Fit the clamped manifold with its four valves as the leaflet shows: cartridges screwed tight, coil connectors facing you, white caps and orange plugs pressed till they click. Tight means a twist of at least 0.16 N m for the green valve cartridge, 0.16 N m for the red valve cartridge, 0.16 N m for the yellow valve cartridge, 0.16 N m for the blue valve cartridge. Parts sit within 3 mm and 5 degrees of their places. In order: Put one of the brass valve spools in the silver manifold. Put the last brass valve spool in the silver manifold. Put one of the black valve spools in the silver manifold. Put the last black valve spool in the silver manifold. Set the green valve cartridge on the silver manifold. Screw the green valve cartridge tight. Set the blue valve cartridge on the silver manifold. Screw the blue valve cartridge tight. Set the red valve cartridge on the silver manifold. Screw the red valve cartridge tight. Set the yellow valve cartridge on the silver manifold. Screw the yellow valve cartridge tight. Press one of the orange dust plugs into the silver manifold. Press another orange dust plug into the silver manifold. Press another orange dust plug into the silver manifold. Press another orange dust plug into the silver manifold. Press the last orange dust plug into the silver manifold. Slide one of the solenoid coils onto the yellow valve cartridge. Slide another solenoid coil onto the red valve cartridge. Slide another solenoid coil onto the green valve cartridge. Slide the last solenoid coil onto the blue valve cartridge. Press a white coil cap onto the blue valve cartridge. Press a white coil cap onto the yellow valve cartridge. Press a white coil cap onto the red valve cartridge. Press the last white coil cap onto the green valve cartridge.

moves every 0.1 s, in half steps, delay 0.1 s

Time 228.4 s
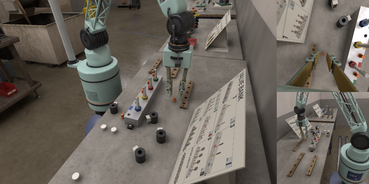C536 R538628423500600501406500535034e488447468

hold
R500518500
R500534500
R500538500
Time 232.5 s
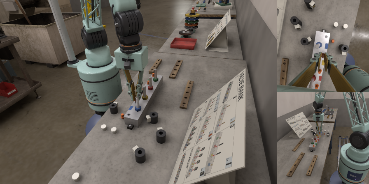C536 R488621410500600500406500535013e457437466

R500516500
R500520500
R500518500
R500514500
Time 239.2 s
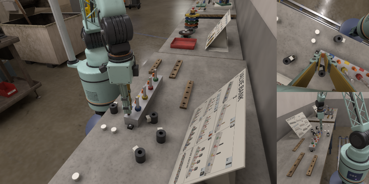C536 R479620390500600500510500599013e453441455

hold
R500504500
R499510502
R499516502500498500500
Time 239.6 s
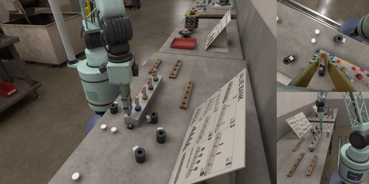C536 R479621390500600500510500599013e452441455

R500518500
R500518500
R500518500
R500512500
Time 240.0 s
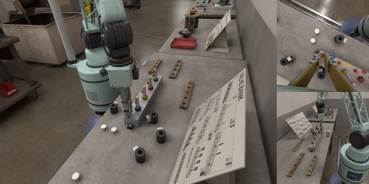C536 R479624390500600500509500600013e454443452

R500510500
R500504500
R500498500
R500496500
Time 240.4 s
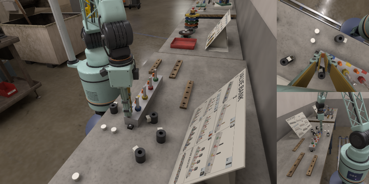C536 R479624390500600500509500600013e454443452

hold
hold
R500500500
hold
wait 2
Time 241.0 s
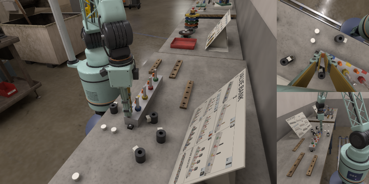C536 R479624390500600500509500600013e453443452

R500500500500500500540
R500500500500500500540
R500500500500500500540
R500500500500500500540
R500500500500500500540
R500500500500500500540
R500500500500500500540
R500500500500500500532
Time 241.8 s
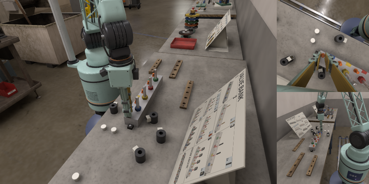C536 R479624390500600500509500600026e454443452

hold
hold
R500490500
R500468500
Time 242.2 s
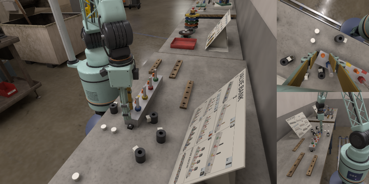C536 R479624390500600500509500600058e453442453

R501440498500502500500
R502414494500506500500
R508412473500514500500
R517442432502532501500
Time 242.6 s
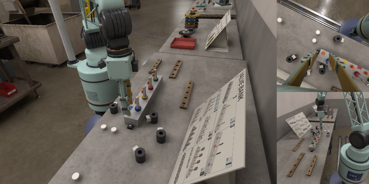C536 R479613389500600499511501599058e450438460

R527478393504550501500
R532498378502560501500
R531500380500562500500
R530504377498562499500
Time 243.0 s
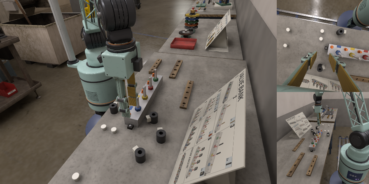C536 R484604371500600501542499591058e452442453

R529514379496560499500
R528528391496554499500
R522550415496540499500
R512574455494520498500
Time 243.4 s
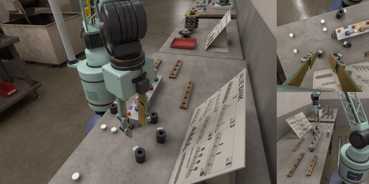C536 R490606347500600502576499566058e456454436

R504578487
R500566500494502498500
R498542499
R497518501
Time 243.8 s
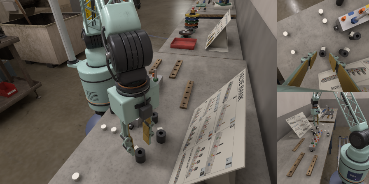C536 R491621341500600501581499558058e460462427

R500504500
hold
hold
R500524500
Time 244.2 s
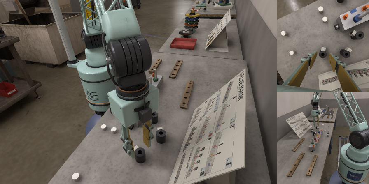C536 R491623341500600500581500558058e460462426

R500546500
R500552500
R500534500
R500516500
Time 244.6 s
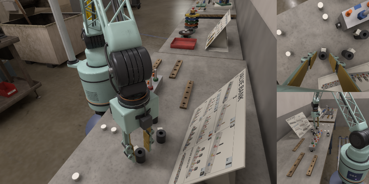C536 R491630341500600500581500558058e461466423

hold
hold
hold
R500500500500500500460
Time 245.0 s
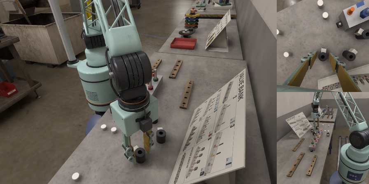C536 R491632341500600500581500558058e461467422

R500500500500500500460
R500500500500500500460
R500500500500500500460
R500500500500500500460
